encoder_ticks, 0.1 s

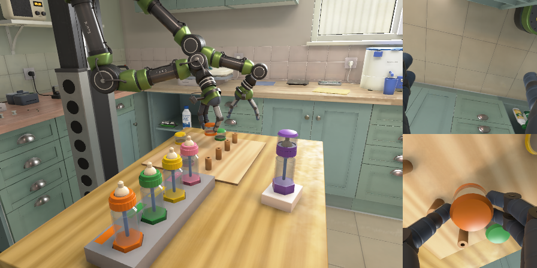R joints -16 3 100 -33 -79 -125, 522 -152 952, 0 0 -100, -78 63 0, 38, tips 0 -27 144, 12 28 147, -12 28 146. L joints 0 39 36 0 -116 0, 601 221 896, 0 0 -100, -100 0 0, 126, tips 0 75 145, 12 -74 147, -12 -74 147. Torso joints 765. Base. Camera 748 -1087 1262, -26 91 -33, 96 26 -2
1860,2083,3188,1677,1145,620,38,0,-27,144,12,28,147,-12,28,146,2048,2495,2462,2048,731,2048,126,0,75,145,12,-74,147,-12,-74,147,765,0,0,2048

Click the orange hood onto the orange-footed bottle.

1892,2094,3282,1682,1055,565,23,0,3,132,12,3,138,-12,3,138,2048,2496,2462,2048,731,2048,126,0,75,145,12,-74,147,-12,-74,147,765,0,0,2048
